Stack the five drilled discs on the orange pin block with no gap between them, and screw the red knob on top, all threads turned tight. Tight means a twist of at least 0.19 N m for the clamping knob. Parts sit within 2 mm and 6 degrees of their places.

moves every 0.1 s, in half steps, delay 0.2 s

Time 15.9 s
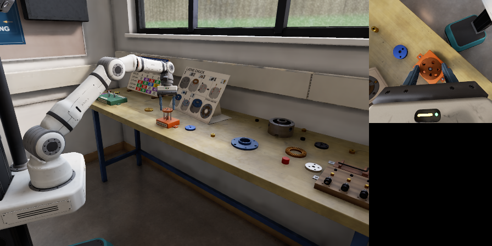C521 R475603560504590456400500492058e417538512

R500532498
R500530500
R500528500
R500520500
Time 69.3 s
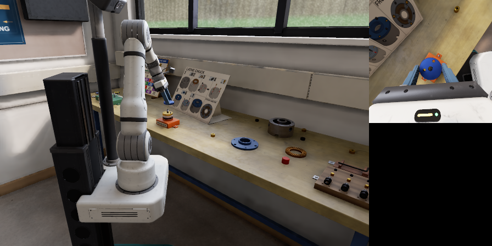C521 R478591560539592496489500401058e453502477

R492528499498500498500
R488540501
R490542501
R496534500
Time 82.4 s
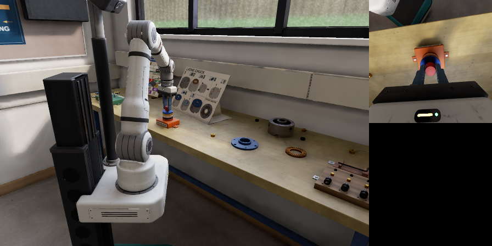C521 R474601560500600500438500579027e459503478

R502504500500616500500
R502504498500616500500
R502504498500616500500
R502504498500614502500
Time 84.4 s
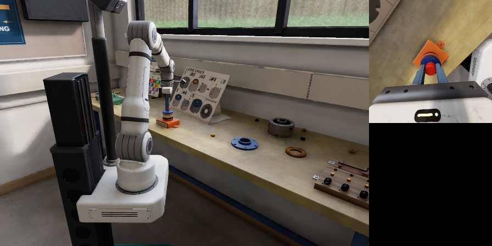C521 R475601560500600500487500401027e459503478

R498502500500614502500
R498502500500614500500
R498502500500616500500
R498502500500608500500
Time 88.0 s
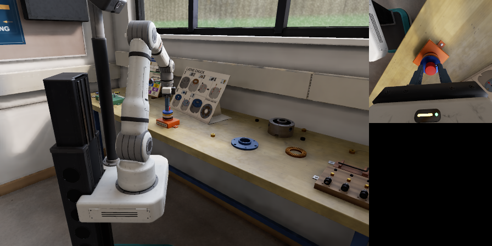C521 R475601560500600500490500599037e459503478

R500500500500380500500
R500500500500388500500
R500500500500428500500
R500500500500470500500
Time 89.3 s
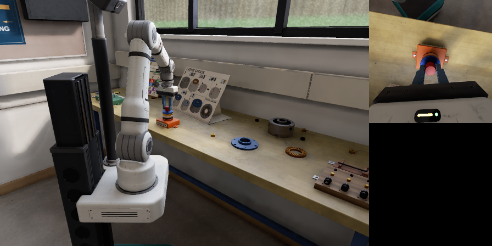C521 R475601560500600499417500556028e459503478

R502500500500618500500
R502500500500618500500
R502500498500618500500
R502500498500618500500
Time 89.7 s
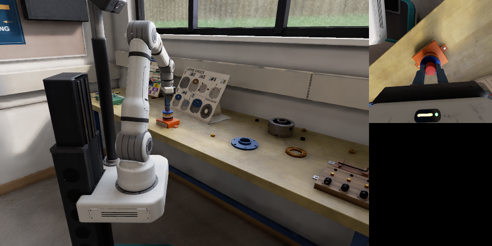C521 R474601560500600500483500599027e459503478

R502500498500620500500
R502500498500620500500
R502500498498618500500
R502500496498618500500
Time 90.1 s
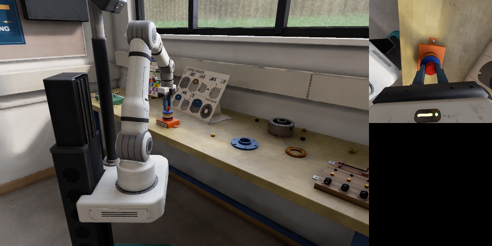C521 R474601561500600500561500579027e459503478

R500500496500618500500
R500500496498618500500
R500500496498618500500
R500500496498620500500
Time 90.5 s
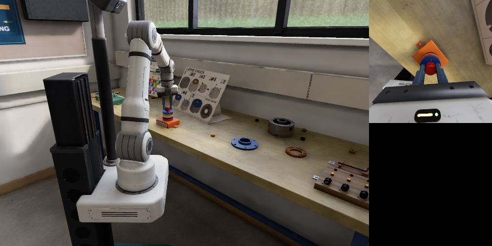C521 R475601561500600500600500510027e459503478

R500500496498620502500
R498500496500618502500
R498500496498618500500
R498500496498618502500
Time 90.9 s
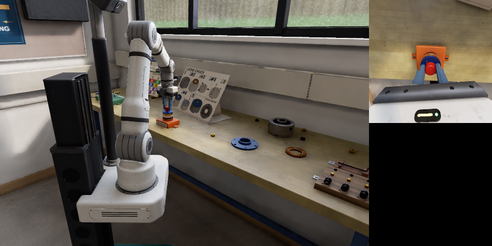C521 R475601561500600500574500433027e459503478

R498500498500618502500
R498500498500618502500
R498500498500618502500
R498500498500618502500
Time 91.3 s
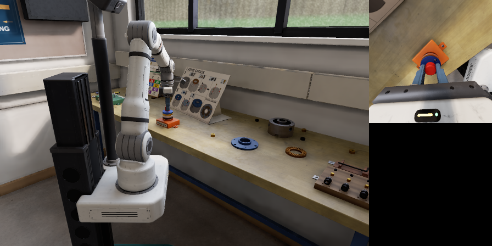C521 R475601561500600500502500400027e459503478

R498500498500620502500
R498500500500620502500
R498500500500618502500
R498500500500610500500
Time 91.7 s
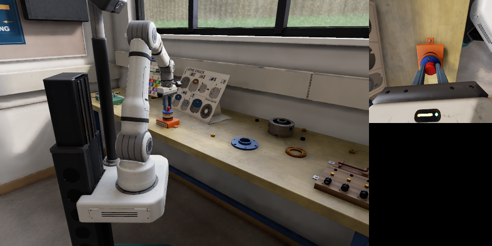C521 R475601560500600500428500430027e459503478

R498500500500574500500
hold
hold
hold
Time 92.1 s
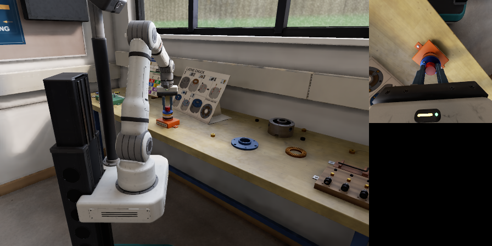C521 R475601560500600500400500494027e459503478

R500500500500496502510
R500500500500486502500
R500500500500448500500
R500500500500408500500
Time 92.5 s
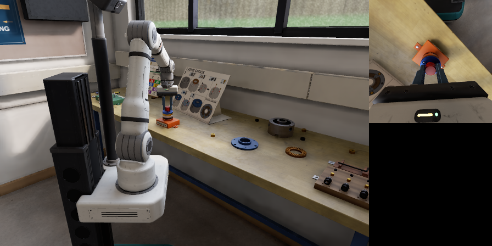C521 R475601560500600500400500495027e459503478

R498500500500386502500
R500500500500382502500
R500500500500380500500
R500500500502380500500
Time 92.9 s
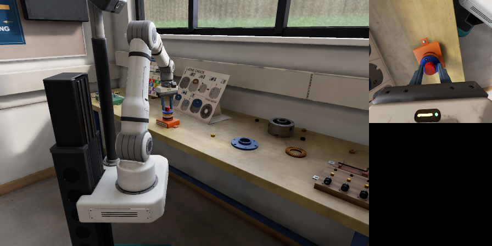C521 R474602560499600500422499438037e459503478

R500500500500380500500
R502500500500382500500
R500500500500380500500
R498498500500380500500
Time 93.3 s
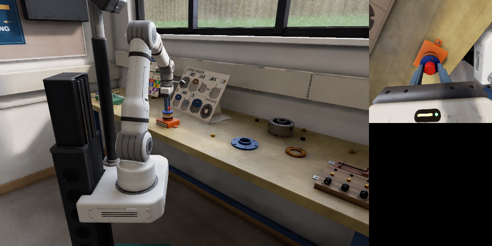C521 R475602560500600500493500400037e459503478

R500498500500380500500
R500500500500382500500
R500500500500382500500
R500500500500380500500
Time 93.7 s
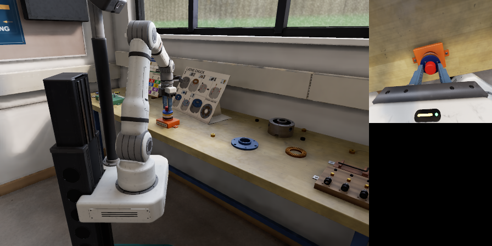C521 R475601560500600500569500428037e459503478

R500500500500380500500
R500500500500380500500
R500498500500380500500
R500498500500380500500
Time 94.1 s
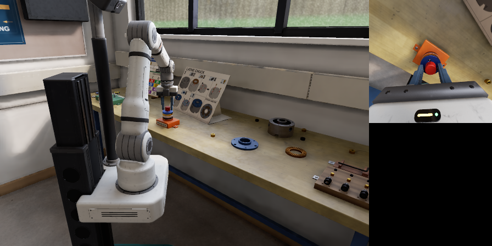C521 R475602560500600500600500502037e459503478

R500500500500382500500
R500500500500382500500
R500500500500380500500
R500500500500380500500
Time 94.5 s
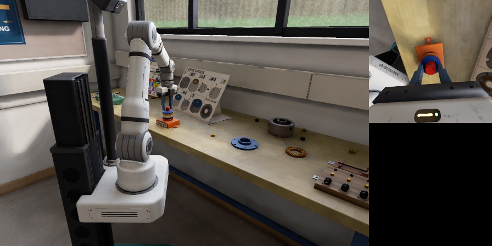C521 R475601560500600500566501575037e459503478

R500500500500380500500
R500500500502380500500
R500500500502380500500
R500498498500382500500
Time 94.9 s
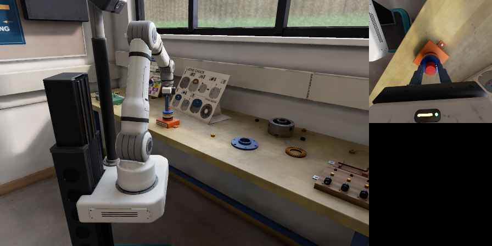C521 R475602560500600499489501599037e459503478

R500498500500382500500
R500500500500388500500
R502500500500426500500
hold
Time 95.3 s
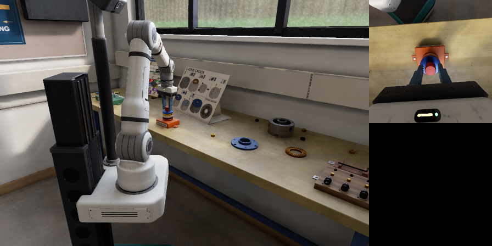C521 R475601560500600500420500560037e459503478

R500500500500494500500
hold
hold
R500498500500510500480
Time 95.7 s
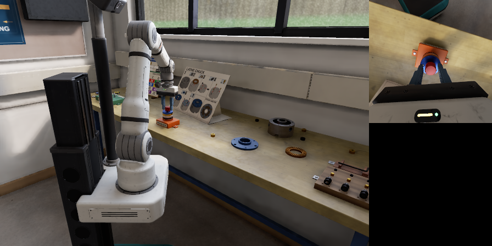C521 R475602560500600500408500539037e459503478

R500498500500526500500
R500500500500560500500
R500500500500594500500
R500500500500614500500
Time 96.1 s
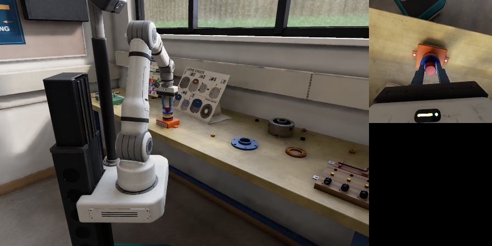C521 R475601560500600500413500550028e459503478

R500500500500618500500
R500500500500618500500
R502500500500618500500
R502500498500618500500
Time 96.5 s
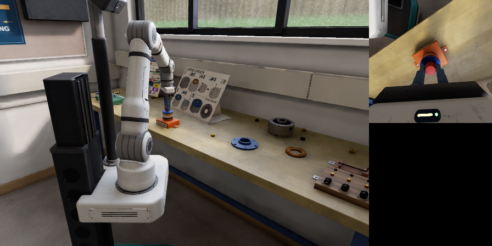C521 R475601560500600500473500596027e459503478

R502500498500620500500
R502500498500620500500
R502500498500618500500
R500500498500618500500
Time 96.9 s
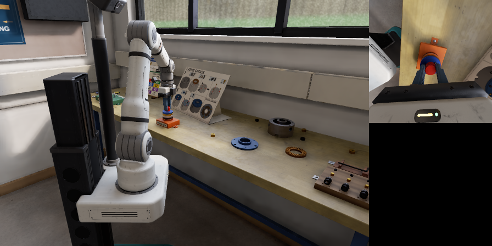C521 R475601561500600500552500585027e459503478

R500500498500618500500
R500500496500618500500
R500500496500618500500
R500500496500620500500
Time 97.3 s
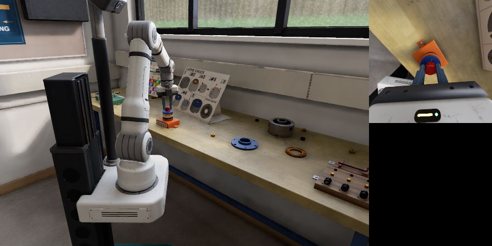C521 R475601561500600500598500520027e459503478

R500500496500620500500
R500500496500618502500
R498500496500618502500
R498500498500618502500
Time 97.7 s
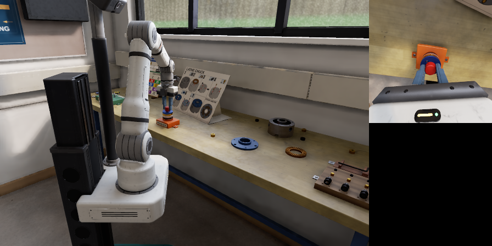C521 R475601561500600500581500441027e459503478

R498500498500618502500
R498500498500618502500
R498500498500620502500
R498500498500620502500
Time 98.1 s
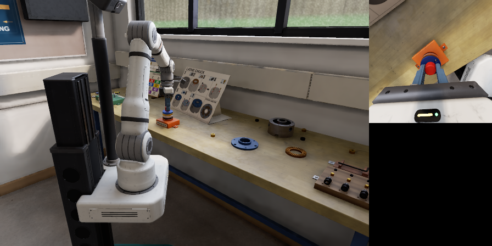C521 R475602561500600500513500401027e459503478

R498500498500618502500
R498500498500618502500
R498500500500618502500
R498500500500618500500
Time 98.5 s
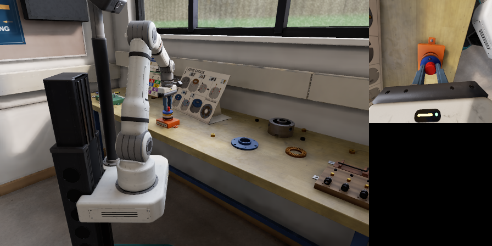C521 R475602560500600500436500423027e459503478

R498500500500612500500
R498500500500574502500
hold
hold
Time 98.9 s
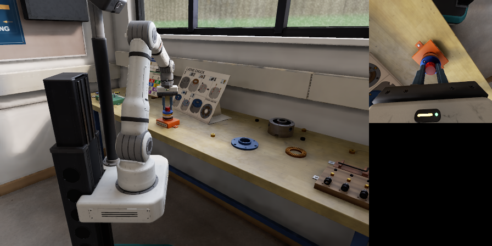C521 R475602560500600500400500491027e459503478

R500500500500500500500
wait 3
R500500500500496500510
R500500500500486500500
R500500500500448500500
R500500500500408502500
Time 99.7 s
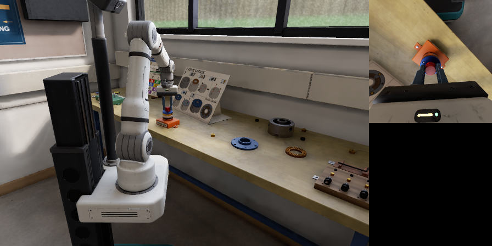C521 R475602560500600500400500496031e459503478

R500500500500386502500
R500500500500382500500
R500500500502380500500
R500500500502380500500
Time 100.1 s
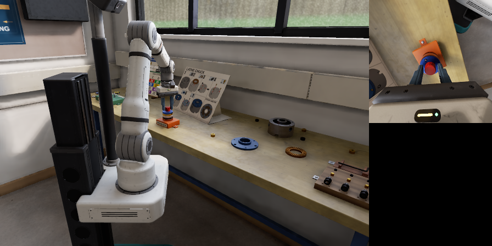C521 R475602560499600500416499446037e459503478

R500498500500380500500
R500498500500382500500
R500500500500382500500
R500500500500380500500
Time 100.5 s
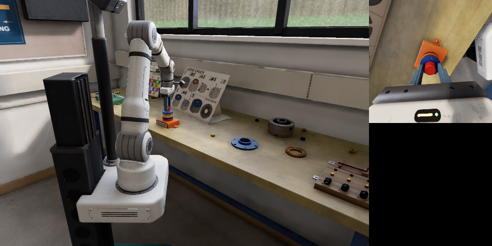C521 R475602560500600500483500401037e459503478

R500500500500380500500
R500500500500380500500
R500500498500380500500
R500500500500380500500
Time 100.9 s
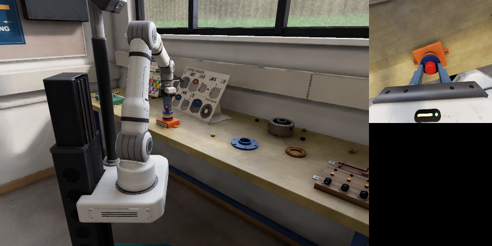C521 R475602560499600500561500421037e459503478

R500500500500382500500
R500500500500382500500
R500498500500380500500
R500498500502380500500
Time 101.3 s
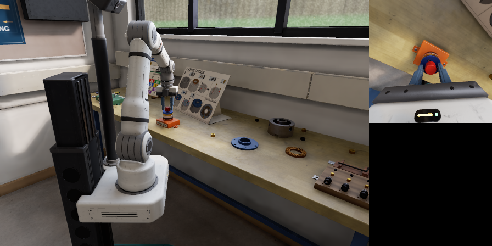C521 R475602560499600499600500492037e459503478

R500500500502380500500
R500500498500380500500
R500500500500380500500
R500500500500382500500
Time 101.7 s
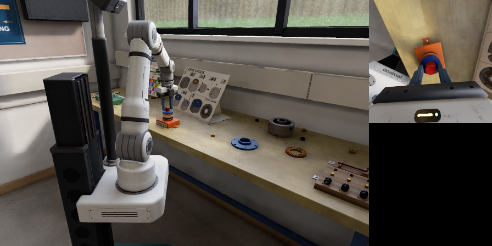C521 R475602560500600500573500568037e459503478

R500500500500382500500
R500498500500380500500
R500498500500380500500
R500500500502380500500
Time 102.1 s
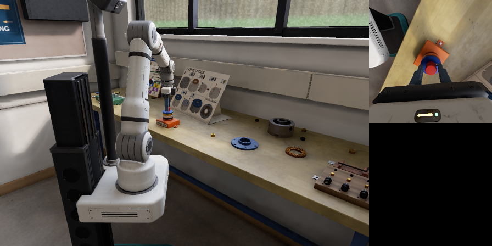C521 R475602560500600500500500600037e459503478

R500500500502380500500
R500500500500388500500
R500500500500428500500
R500500500500470500500
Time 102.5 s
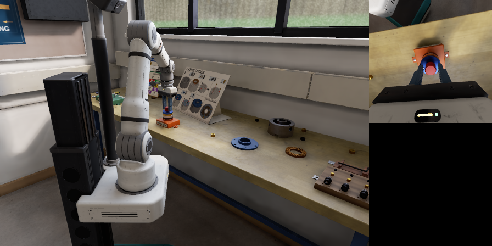C521 R475602560500600500426500567037e459503478

hold
hold
hold
R500500500500510500481
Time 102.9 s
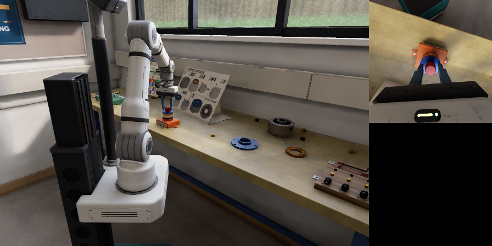C521 R475602560500600500408500540037e459503478

R500500500500524500500
R500500500500560500500
R500500500500594500500
R500500500500614500500
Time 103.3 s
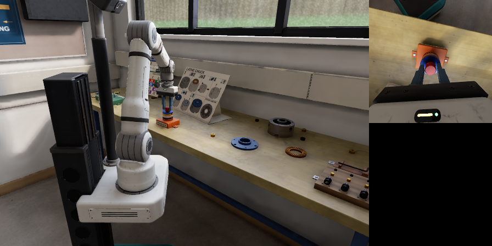C521 R475602560500600500413500550028e459503478

R500500500500618500500
R500500500500618500500
R500500498500618500500
R500500498500618500500
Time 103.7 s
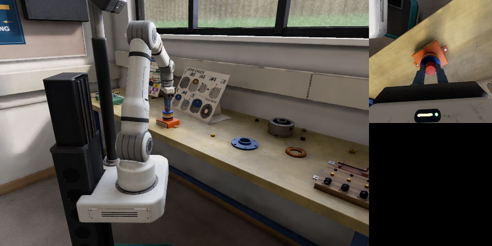C521 R475602560500600500473500596027e459503478

R500500498500620500500
R500500498500620500500
R500500498500618502500
R500500498500618502500
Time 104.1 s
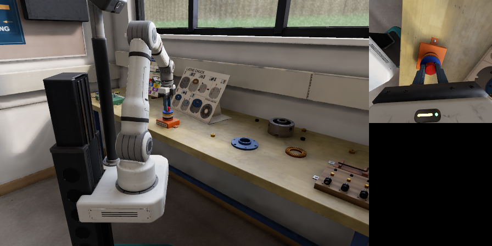C521 R475602561500600500552500585027e459503478

R500500498500618502500
R500500498500618502500
R500500498500618502500
R500500496500620502500
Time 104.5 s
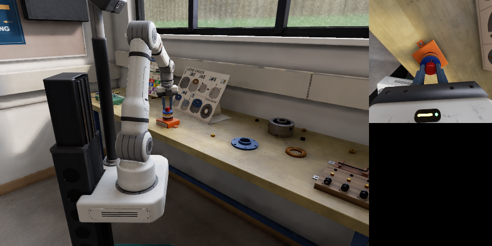C521 R475602561500600500598500520027e459503478

R500500496500620502500
R500500496500618502500
R498500498500618502500
R498500498500618502500
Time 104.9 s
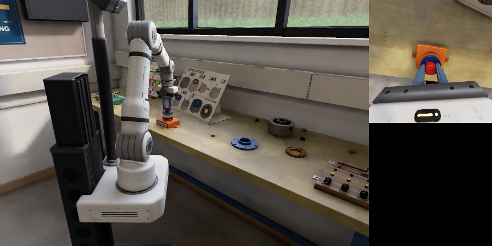C521 R475602561500600500581500441027e459503478

R498500498500618502500
R498500498500618502500
R498500498500620502500
R498500498500620500500
